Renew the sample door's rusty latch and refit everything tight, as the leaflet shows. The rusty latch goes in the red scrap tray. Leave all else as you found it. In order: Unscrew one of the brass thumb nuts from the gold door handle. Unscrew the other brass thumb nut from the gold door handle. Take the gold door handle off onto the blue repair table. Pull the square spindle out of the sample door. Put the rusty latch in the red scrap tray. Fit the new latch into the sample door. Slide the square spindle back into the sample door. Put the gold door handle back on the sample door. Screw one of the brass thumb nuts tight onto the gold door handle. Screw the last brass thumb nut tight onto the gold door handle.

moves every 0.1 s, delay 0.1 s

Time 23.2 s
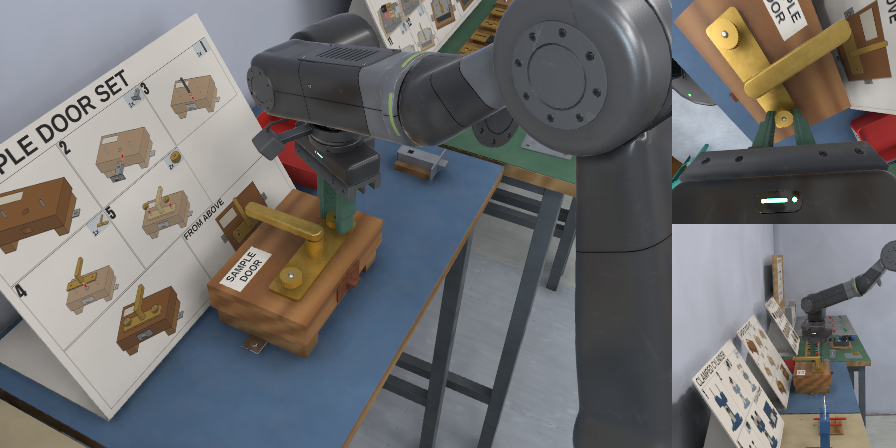C542 R505655417500600500425500567024e545555345

R501499499500444500500
R501499499500444500500
R501499499500444500500
R501499499500443500500
R501499499500443500500
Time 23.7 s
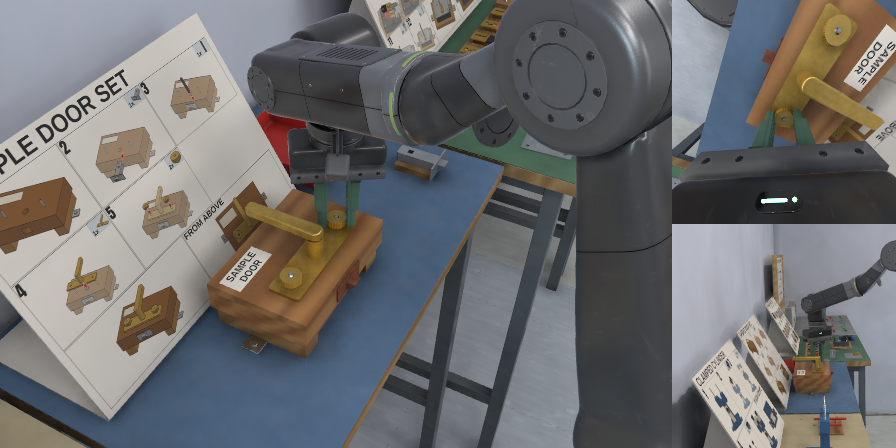C542 R505655417500600500405500469024e546555345

R501499499500444500500
R501499499501444500500
R501499499501444500500
R501499499500443499500
R501499499500443499500
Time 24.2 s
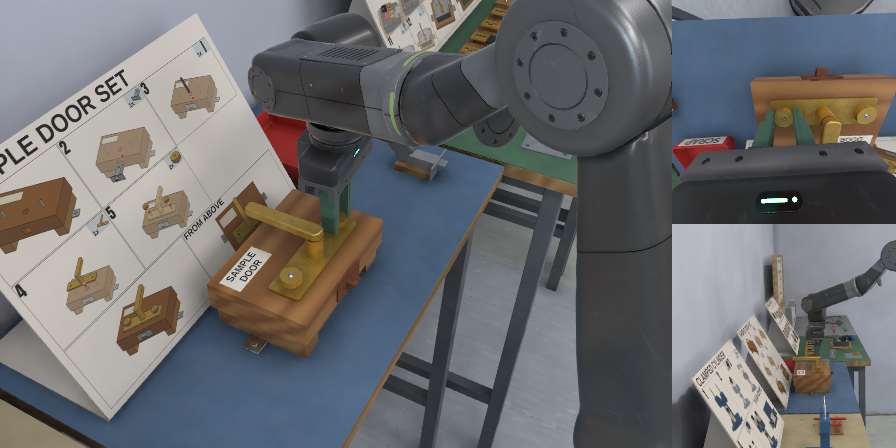C542 R505655417500600500489500401024e545555345

R501500499501444500500
R501500499501444500500
R501500499500444500500
R501500499500444500500
R501500499500443500500
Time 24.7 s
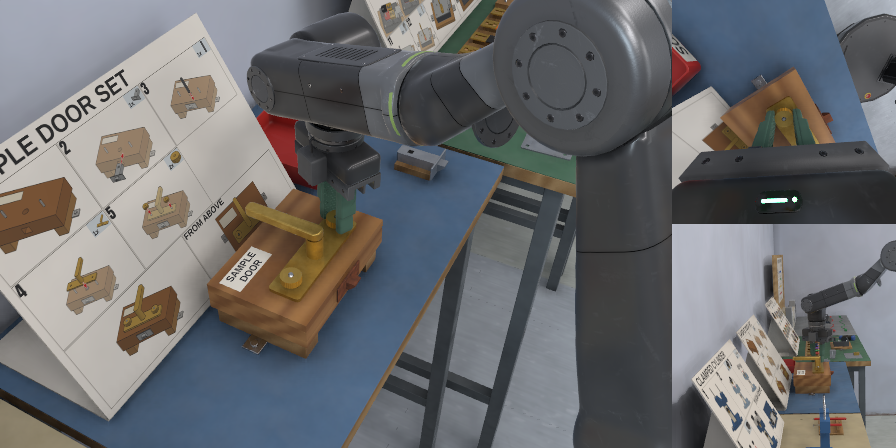C542 R505655417500600500574500432024e545555345

R501500499500443500500
R501500499501444500500
R501500499501444500500
R501500499500447500510
R501500499500467500509
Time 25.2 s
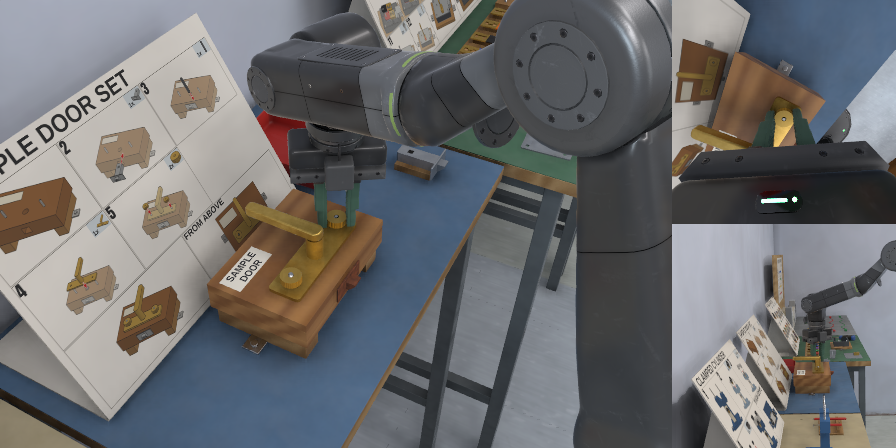C542 R505655417500600500596500529024e545555345

R501500499500488500500
hold
hold
hold
R501499500500504500500
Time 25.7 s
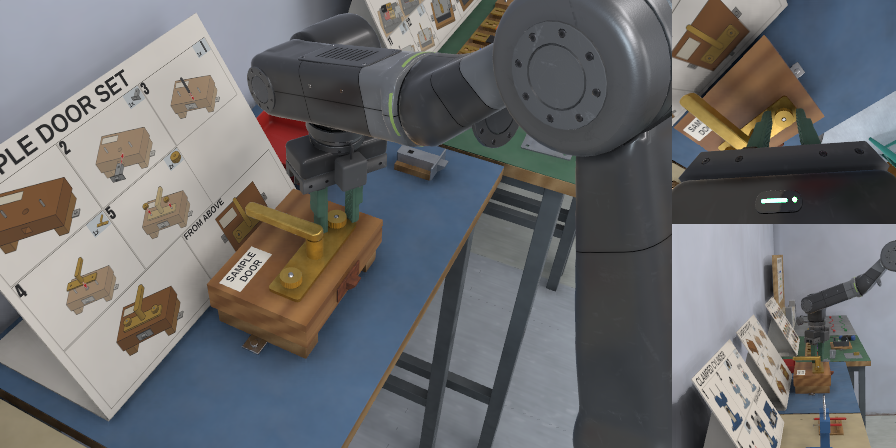C542 R505655417500600500588500548033e545555345

R501499500500523500500
R501499499500544500500
R501499499500554500500
R501499499500556500500
R501499499500557500500
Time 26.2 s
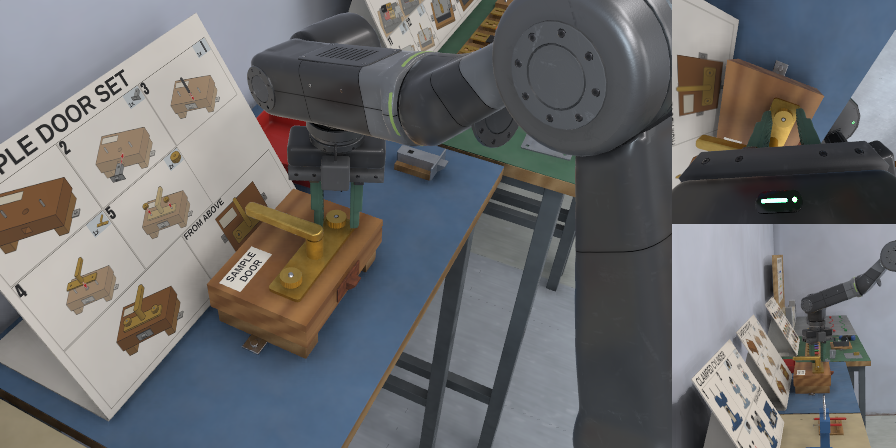C542 R505655417500600500597500475033e545555345

R500499499501557500500
R500499499501556500500
R501499499500556500500
R501499499500556501500
R501499499500556501500
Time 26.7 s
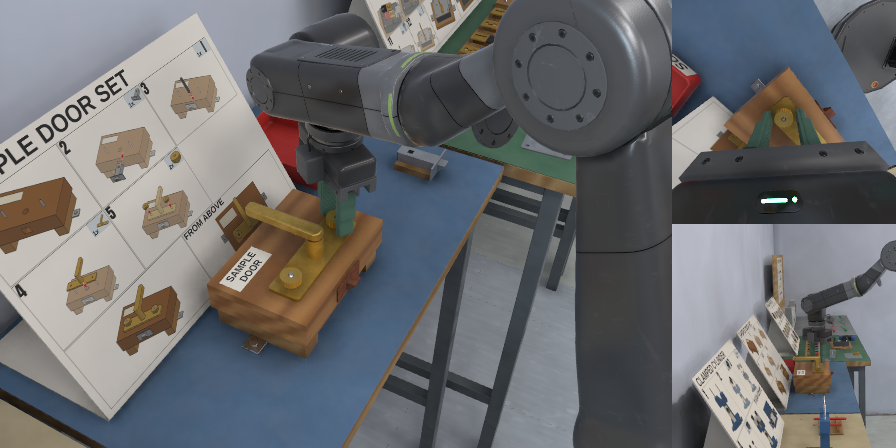C542 R505655417500600501527501404033e545555345

R501499499500556500500
R501499500500557500500
R501500499500556500500
R501500499500556501500
R501499499500556501500
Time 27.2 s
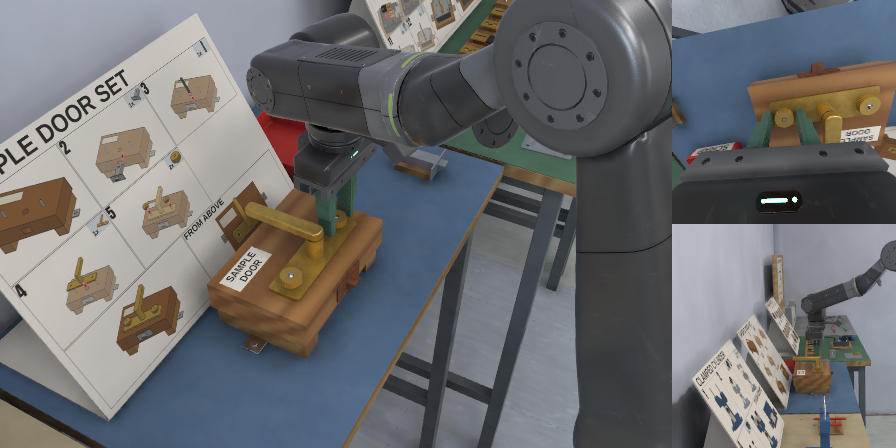C542 R505656417500600501431500428033e545555345

R501499499500557500500
R501499499500557500500
R500499499500556501500
R501499499500556501500
R501499499500556500500
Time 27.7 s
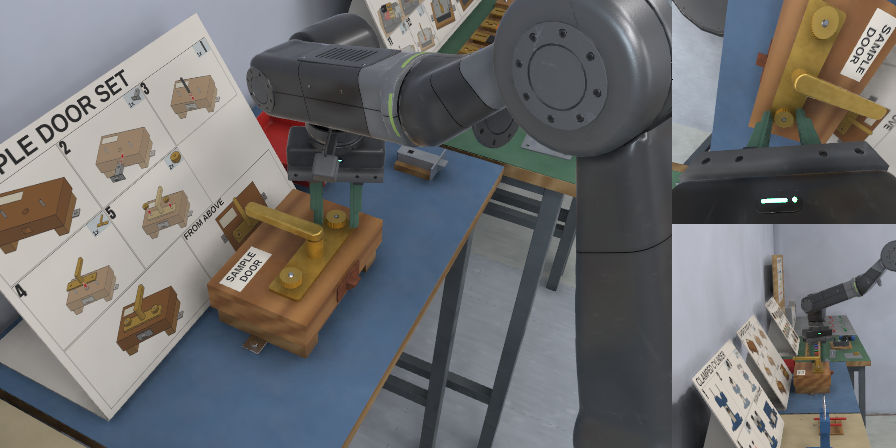C542 R505655417500600501403500524033e545555344

R501500500500556500500
R501499500500556501500
R501499499500556501500
R501499499500556500500
R500499499500557500500
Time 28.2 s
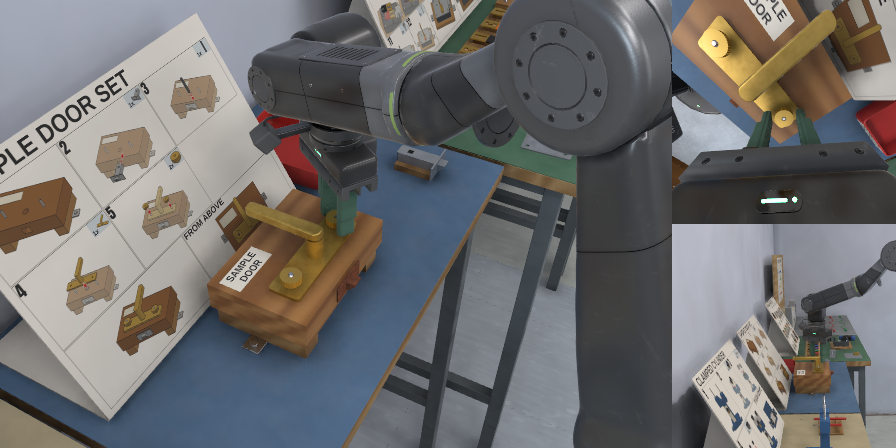C542 R505655417500600500472500596033e545555345

R500499499500557500500
R501499499500556501500
R501500499501552500500
R501499499501533500500
R501499499500512500500
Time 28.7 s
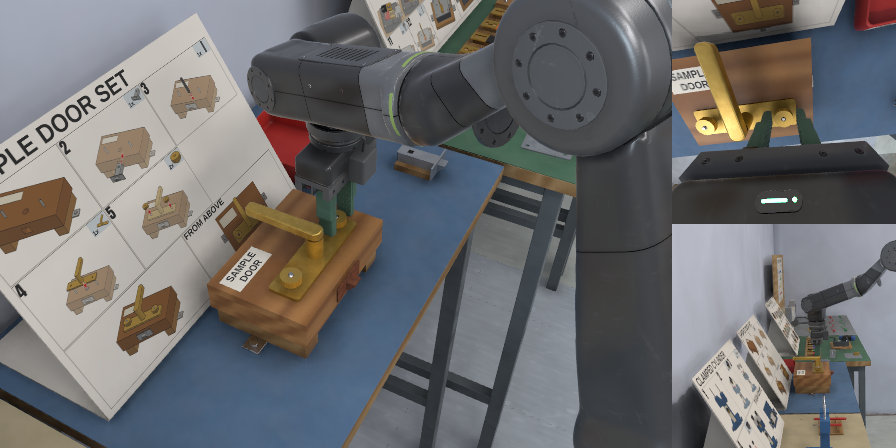C542 R505655417500600501558499581033e545555345

hold
R501500499500500500467
R500499499
hold
hold
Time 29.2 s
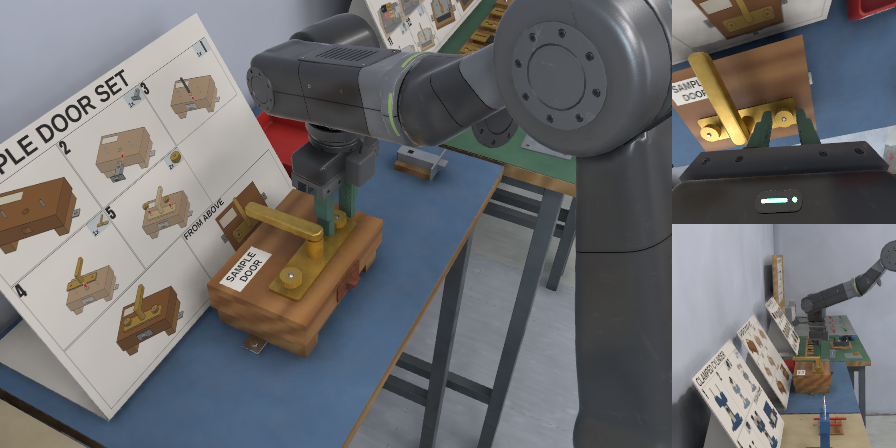C542 R505655417500600500560500580025e545555345

hold
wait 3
R501500499500477500500
R501500499500454500500
R501500499500444500500
R501500499500444500500
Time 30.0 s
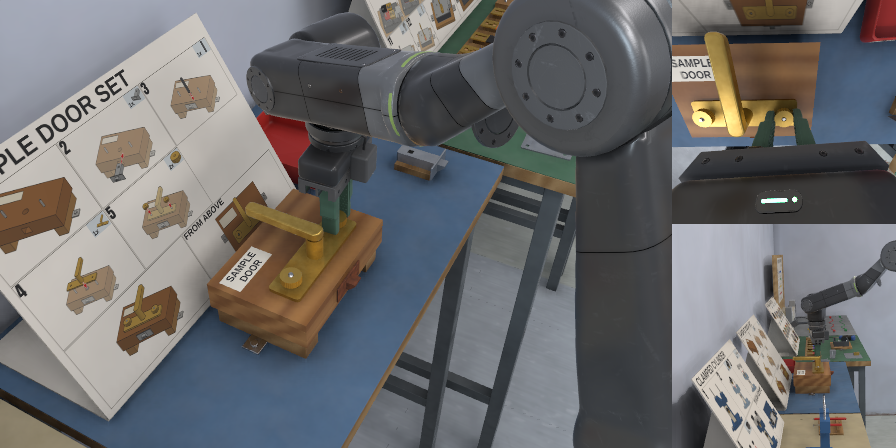C542 R505655417500600500520500598025e545555345

R501500499500444500500
R501500499500444500500
R501500499500443500500
R501500499500443500500
R501500499500444500500
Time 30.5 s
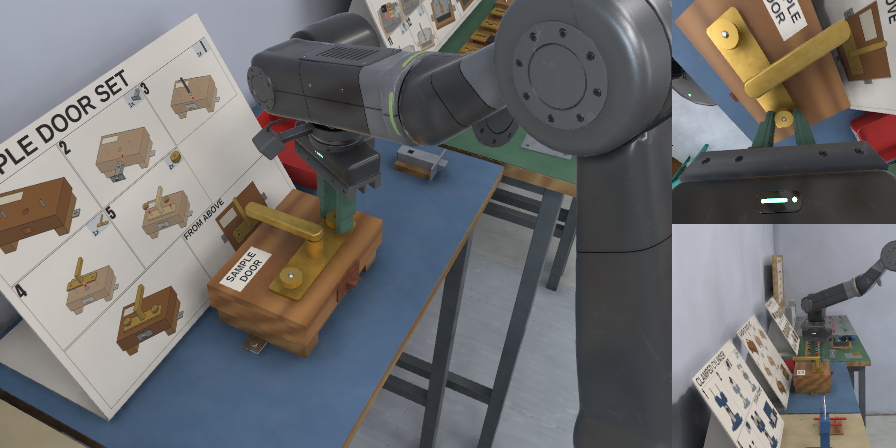C542 R505655417500600500425500567025e545555345

R501500499500444500500
R501500499500444500500
R501500499501444500500
R501500499501443500500
R501500499500443499500
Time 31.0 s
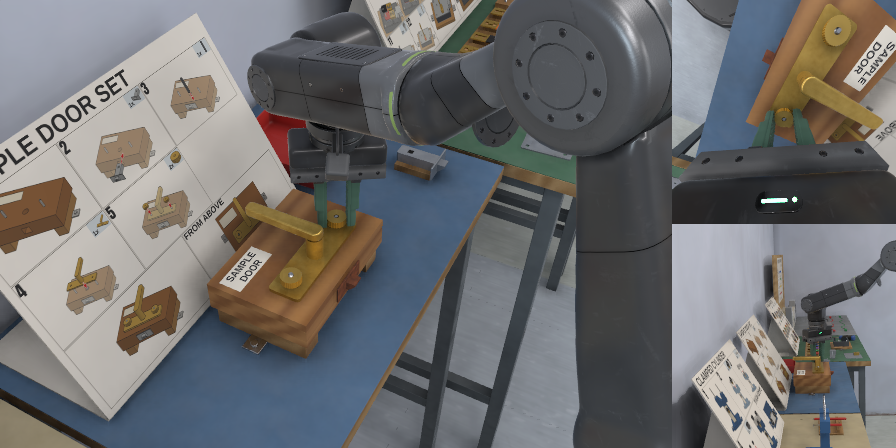C542 R505655417500600500405500469025e546555344

R501500499500444499500
R501500499500444500500
R501500499500444500500
R501500499501443500500
R501500499501443500500
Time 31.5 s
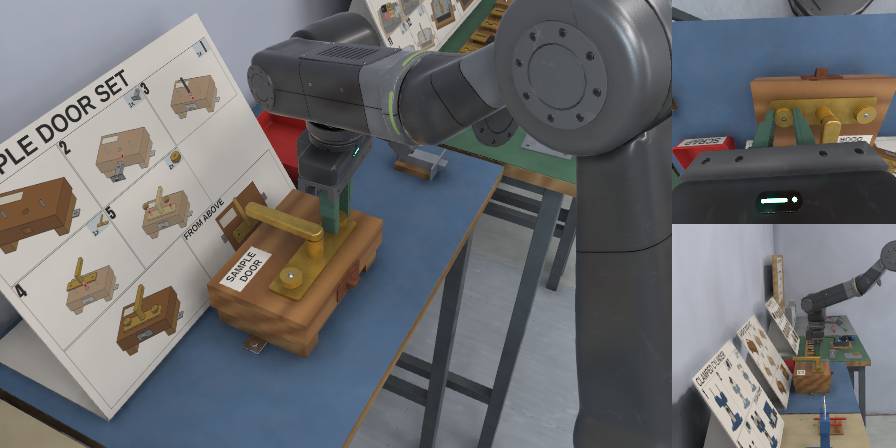C542 R505655417500600500479500402024e546555345

R501500499500444499500
R501500499500444499500
R501500499501444500500
R501500499500444500500
R501500499500443500500
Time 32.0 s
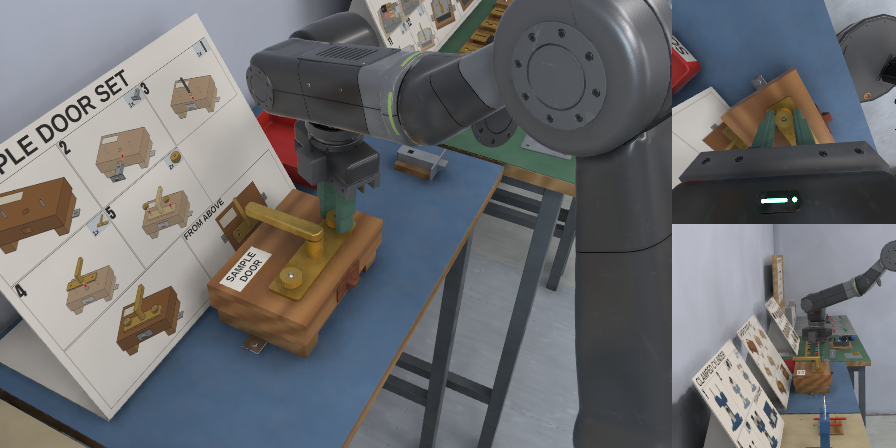C542 R505655417500600500574500432024e545555345

R501500499500443500500
R501500499500444500500
R501500499500444500500
R501500499500447500510
R501500499500466500508
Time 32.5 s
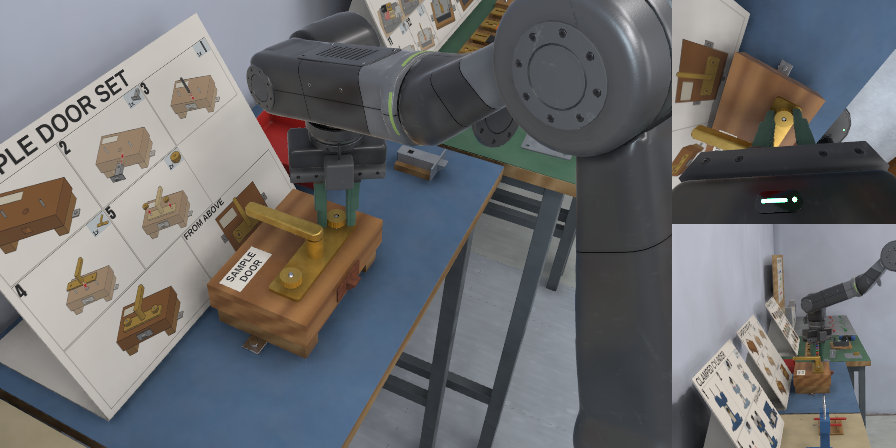C542 R505655417500600500593500538024e545555345

hold
hold
R501499500500504500500
R501499500500523500500
R501499499501544500500
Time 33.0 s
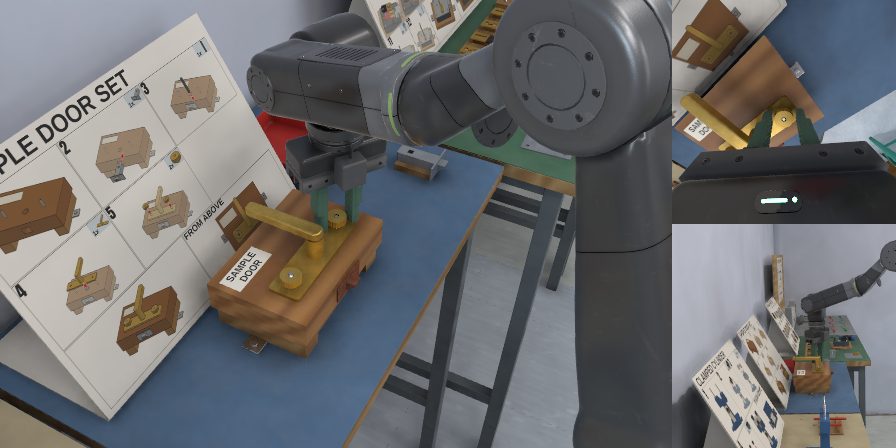C542 R505655417500600500591500542032e545555345

R501499499501555500500
R501499499500556501500
R501500499500556501500
R501499499500557500500
R500499499500557500500
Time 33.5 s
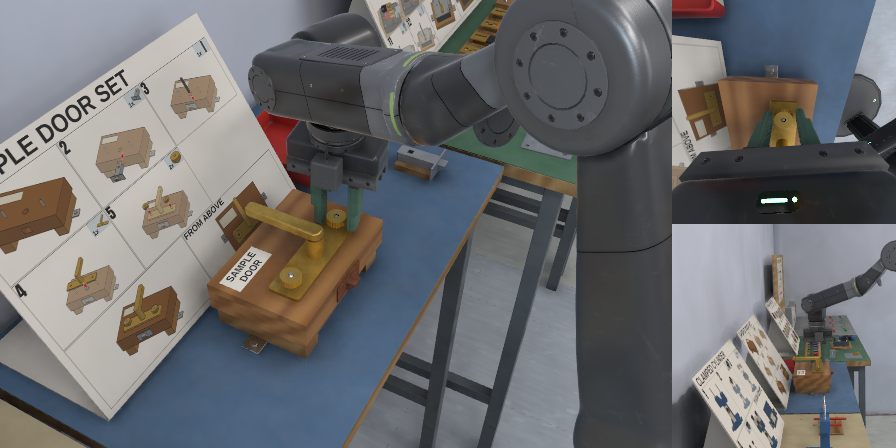C542 R505655417500600500585500447032e546555345

R500499499500556500500
R501500499500556500500
R501499499500556500500
R501499499500556501500
R501499500500556501500
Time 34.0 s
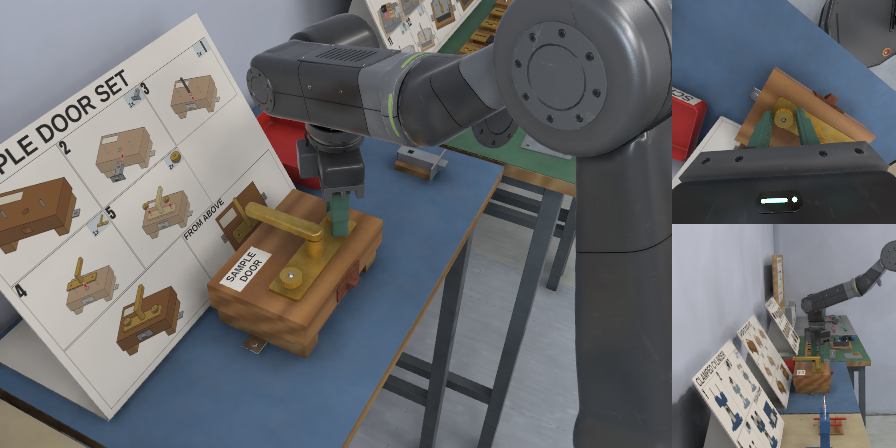C542 R505655417500600500496500400032e545555344

R501499500500556500500
R501499499500557500500
R501499499500557500500
R501499499500556501500
R501500499500556501500
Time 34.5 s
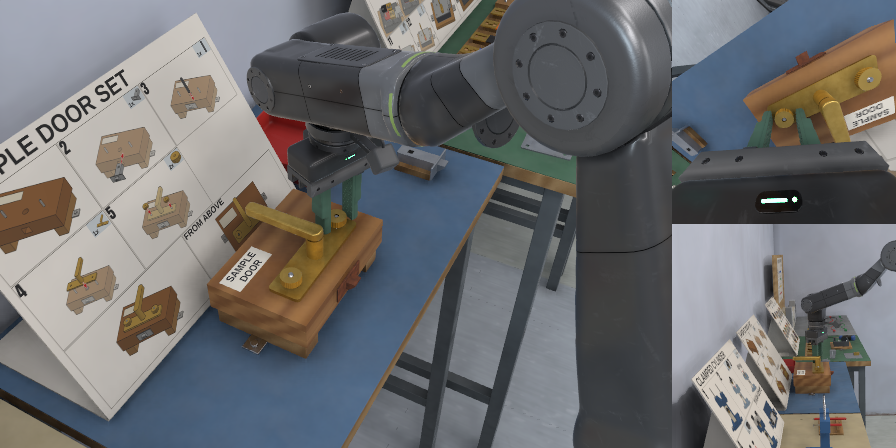C542 R505655417500600500412500453032e545555345

R501500499500556500500
R501499499500556500500
R500499499500556500500
R501499499500557501500
R501499499500557501500
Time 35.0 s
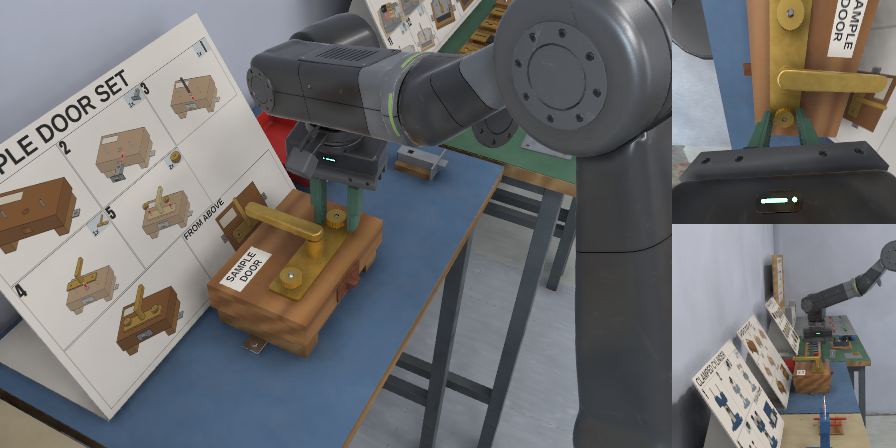C542 R505655417500600500415500553032e545555345

R501499499500556500500
R500499499500556500500
R500500500500556500500
R501499499500556501500
R501499499501556500500
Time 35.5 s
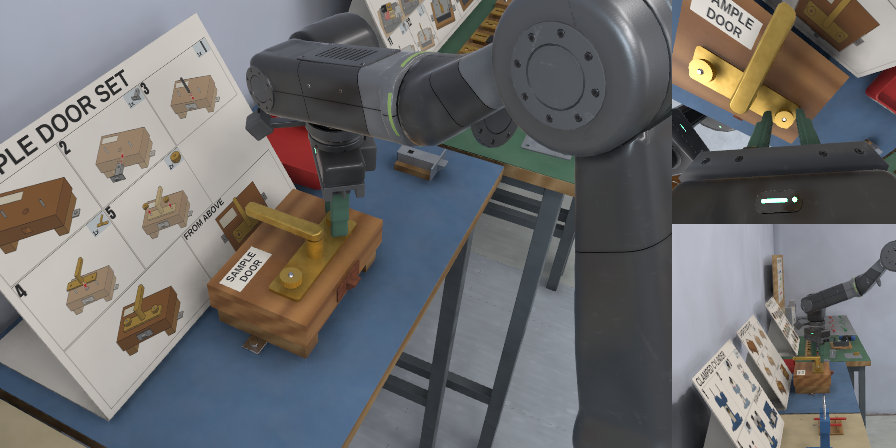C542 R505655417500600500503500600032e545555345

R501499499501553500500
R501500499500533500500
R501499499500512500500
hold
R501499499500500500467
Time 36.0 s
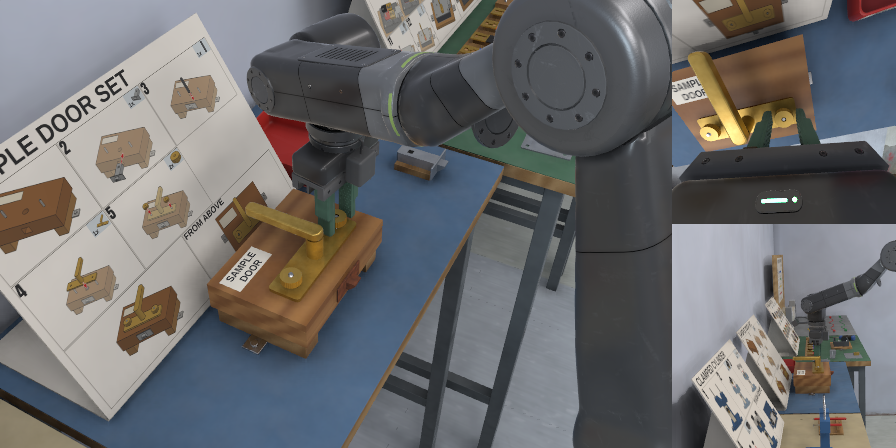C542 R505655417500600500560500580032e545555345

hold
hold
hold
hold
hold
R501499500500478500500
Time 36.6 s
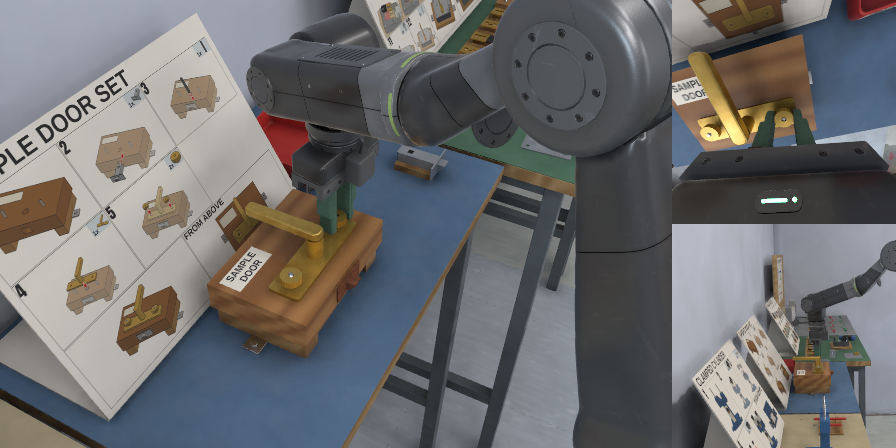C542 R505655417500600500560500580025e545555345

R501499500500457500500
R500499500500448500500
R500499499500447500500
R500499499500447500500
R500499499500448500500
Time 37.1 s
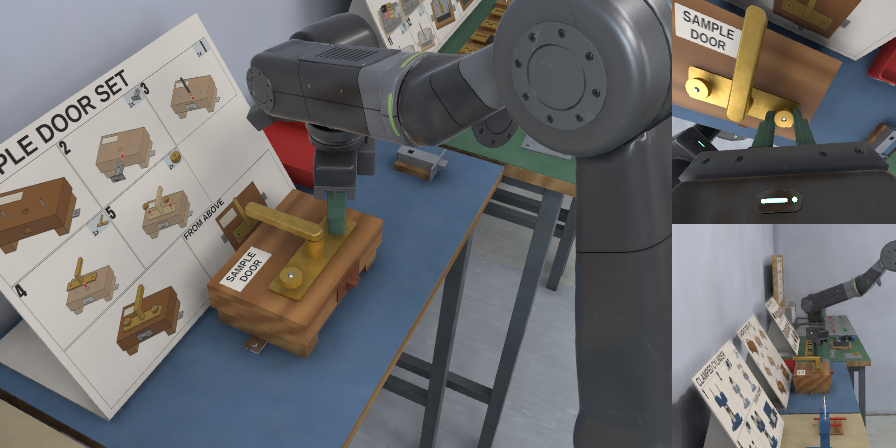C542 R505655417500600500484500599025e545555345

R501499499500448500500
R501499499500447500500
R501499499500447500500
R501499499500447500500
R501499499500447500500
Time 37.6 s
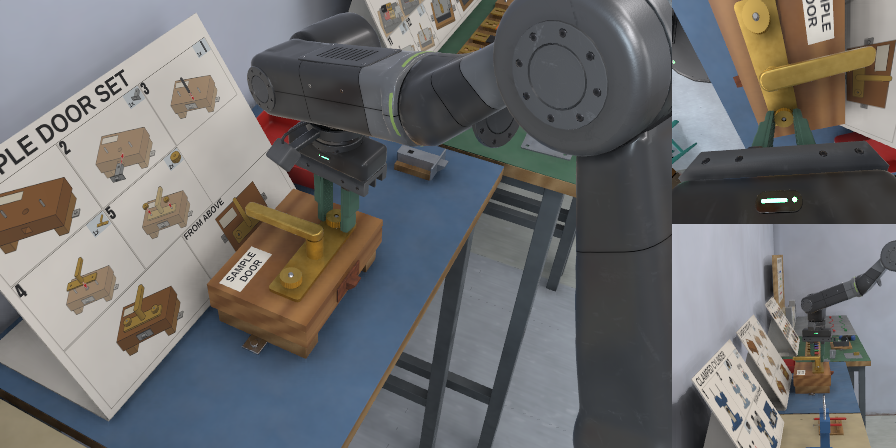C542 R505655417500600500406500533025e546555345

R501499499500448500500
R501500499500448499500
R501500499500447499500
R501499499500447500500
R501499499500451500500
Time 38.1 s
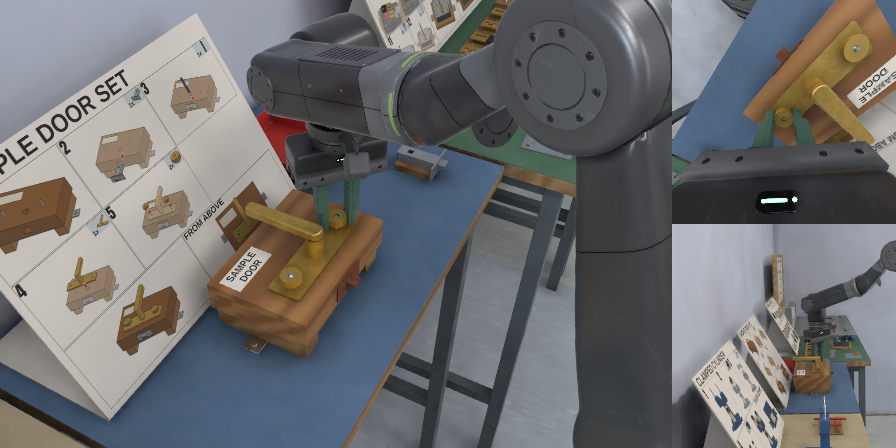C542 R505655417500600500414500448025e545555345

R501499499500469500500
hold
hold
R501500499500500500500
R501499499
R501497499
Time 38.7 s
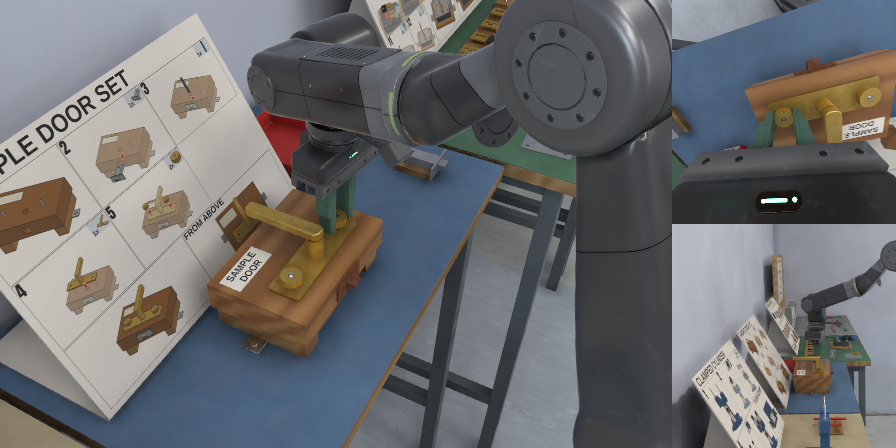C542 R505655417500600500439500421025e545555345

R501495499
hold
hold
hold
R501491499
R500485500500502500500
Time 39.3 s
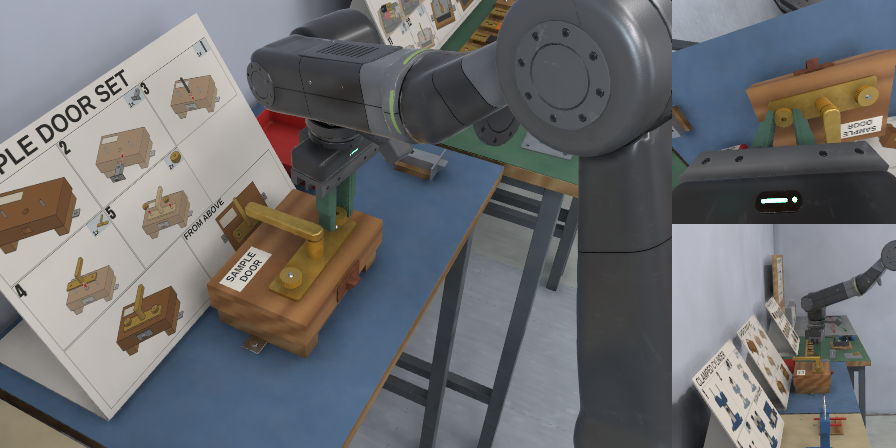C542 R505654417500600500439500421025e546554344

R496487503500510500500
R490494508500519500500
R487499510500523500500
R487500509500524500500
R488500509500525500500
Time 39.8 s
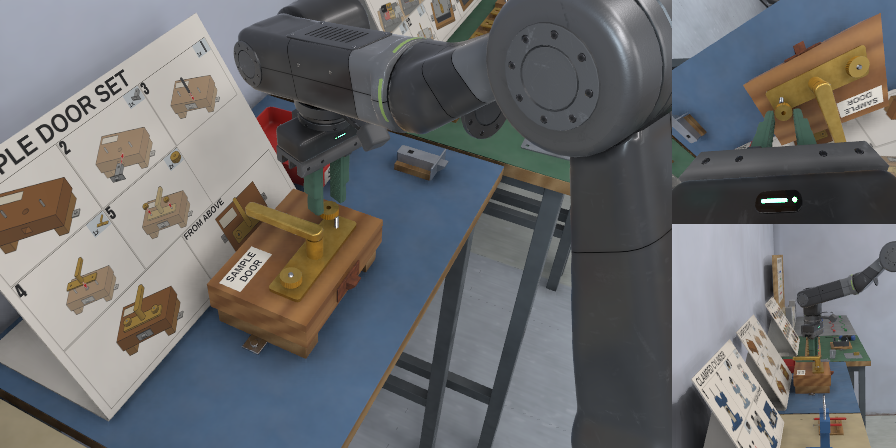C542 R501650420500600500420500441009e543556347

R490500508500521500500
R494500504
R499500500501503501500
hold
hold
